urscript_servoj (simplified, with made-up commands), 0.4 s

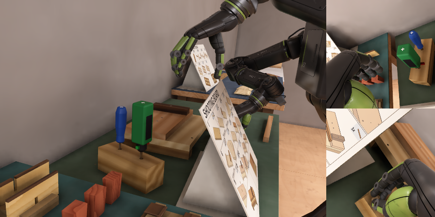R joints 63 18 -108 130 10 -93 95, 310 28 52, 11 3 -99, 93 36 11, 0, tips 15 39 125, 24 53 125, 6 54 125, -10 40 65, -22 39 59. L joints 96 83 -73 117 74 -83 44, 440 395 321, 1 0 -100, -98 -20 -1, 73, tips 15 -3 124, 21 -91 126, 4 -90 125, -13 -91 122, -27 -93 108. Torso joints 444. Base. Camera 399 1058 408, 17 -95 -26, -98 -19 7
right: servoj([1.1033, 0.3161, -1.8832, 2.2638, 0.1819, -1.6167, 1.6589])
right: rq_move(255)
right: set_thumb([0.015, 0.039, 0.125])
right: set_index([0.024, 0.053, 0.125])
right: set_middle([0.006, 0.054, 0.125])
right: set_ring([-0.010, 0.040, 0.065])
right: set_little([-0.022, 0.039, 0.059])
left: servoj([1.6706, 1.4440, -1.2743, 2.0359, 1.2960, -1.4549, 0.7740])
left: rq_move(62)
left: set_thumb([0.015, -0.003, 0.124])
left: set_index([0.021, -0.091, 0.126])
left: set_middle([0.004, -0.090, 0.125])
left: set_ring([-0.013, -0.091, 0.122])
left: set_little([-0.027, -0.093, 0.108])
set_torso([0.444])
set_base([0.000, 0.000, 0.0000])

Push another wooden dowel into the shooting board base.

right: servoj([1.1050, 0.3160, -1.8786, 2.2704, 0.1860, -1.6237, 1.6573])
right: set_thumb([0.015, 0.042, 0.125])
right: set_ring([-0.010, 0.041, 0.064])
right: set_little([-0.021, 0.039, 0.058])
left: servoj([1.6701, 1.4453, -1.2743, 2.0364, 1.2961, -1.4542, 0.7735])
set_base([0.000, 0.000, -0.0002])
